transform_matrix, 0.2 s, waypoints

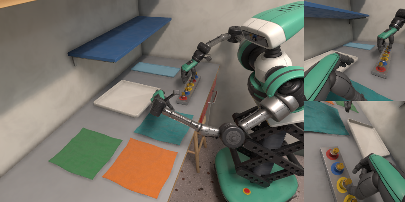R 450 -235 87, -2 1 -100, 94 33 -1, 19, tips 15 23 124, 15 71 126, 6 43 74, -10 41 66, -21 39 60. L 581 34 115, -40 -54 -74, -45 82 -35, 96, tips 15 12 123, 21 -106 124, 4 -106 125, -12 -107 122, -28 -104 102. Base. Camera 582 979 760, 7 -82 -56, -100 -5 -5
right matrix: -0.334 0.942 -0.018 0.450 0.942 0.334 0.012 -0.235 0.017 -0.013 -1.000 0.087; gripper: 0.019; thumb: 0.015 0.023 0.124; index: 0.015 0.071 0.126; middle: 0.006 0.043 0.074; ring: -0.010 0.041 0.066; little: -0.021 0.039 0.060
left matrix: -0.795 -0.453 -0.404 0.581 -0.194 0.820 -0.538 0.034 0.575 -0.349 -0.740 0.115; gripper: 0.096; thumb: 0.015 0.012 0.123; index: 0.021 -0.106 0.124; middle: 0.004 -0.106 0.125; ring: -0.012 -0.107 0.122; little: -0.028 -0.104 0.102
base: 0.000 0.000 0.000

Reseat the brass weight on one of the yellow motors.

right matrix: -0.341 0.940 -0.022 0.449 0.940 0.341 0.004 -0.241 0.011 -0.019 -1.000 0.084; gripper: 0.020; index: 0.015 0.070 0.126
left matrix: -0.795 -0.453 -0.404 0.581 -0.194 0.821 -0.538 0.034 0.575 -0.349 -0.740 0.115
